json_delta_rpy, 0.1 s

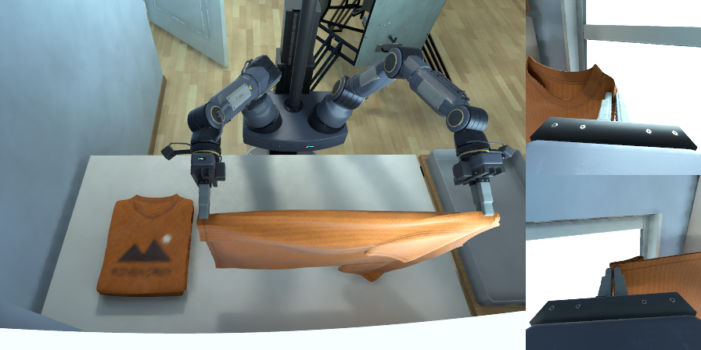R 748 -305 477, 96 1 -29, -29 0 -96, 3. L 746 322 477, 96 0 -29, 29 1 96, 6. Base. Camera 1074 -209 1132, -54 4 -84, 3 100 3

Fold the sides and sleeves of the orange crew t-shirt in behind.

{"right": {"position": {"x": 8.6, "y": 0.4, "z": 6.7}, "rotation": {"roll": -0.1, "pitch": -2.0, "yaw": 0.0}, "grip": 0.00}, "left": {"position": {"x": 8.6, "y": -0.1, "z": 6.4}, "rotation": {"roll": -0.1, "pitch": -1.9, "yaw": 0.0}, "grip": 0.07}}
